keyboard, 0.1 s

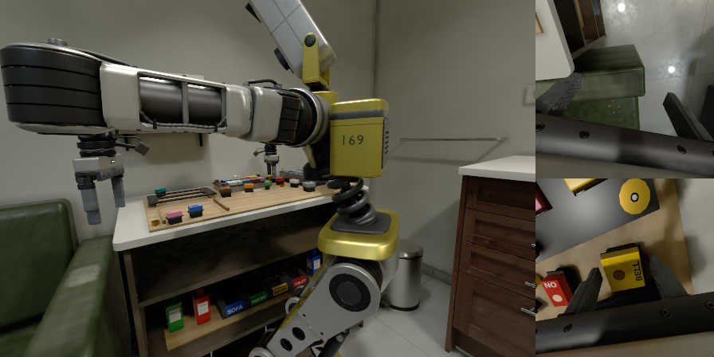R 13 229 1345, 0 100 0, -34 0 94, 63. L -364 148 514, 0 100 0, 18 0 -98, 110. Base. Camera 1075, -1 18 98, 100 4 0

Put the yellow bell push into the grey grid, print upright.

R> x40
